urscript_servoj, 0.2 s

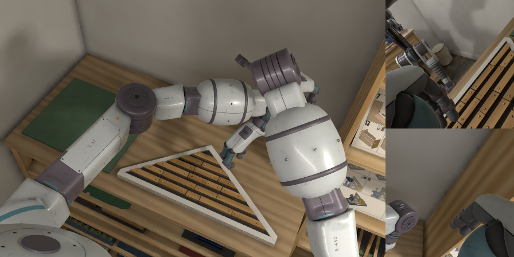R joints 108 16 -60 88 60 -108 60, 716 60 568, 0 0 -100, 100 0 0, 119, tips 21 -14 152, 30 130 154, 6 130 155. L joints 100 26 -101 57 116 -113 -145, 738 213 173, -1 1 -100, 100 2 -1, 26, tips 21 -35 154, 34 -81 155, 9 -81 155. Torso joints 554. Base. Camera 54 -342 1391, 41 48 -78, 78 -62 3
servoj([1.8900, 0.2799, -1.0498, 1.5333, 1.0498, -1.8765, 1.0434]) # right
rq_move(0) # right
set_thumb([0.021, -0.014, 0.152]) # right
set_index([0.030, 0.130, 0.154]) # right
set_middle([0.006, 0.130, 0.155]) # right
servoj([1.7502, 0.4452, -1.7664, 0.9931, 2.0304, -1.9663, -2.5387]) # left
rq_move(200) # left
set_thumb([0.021, -0.035, 0.154]) # left
set_index([0.034, -0.081, 0.155]) # left
set_middle([0.009, -0.081, 0.155]) # left
set_torso([0.554])
set_base([0.000, 0.000, 0.0000])

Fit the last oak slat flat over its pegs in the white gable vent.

servoj([1.8906, 0.2802, -1.0491, 1.5341, 1.0499, -1.8769, 1.0439]) # right
servoj([1.7668, 0.4306, -1.7994, 0.9771, 2.0456, -1.9633, -2.5668]) # left
set_thumb([0.022, -0.035, 0.154]) # left
set_base([0.000, 0.000, -0.0001])
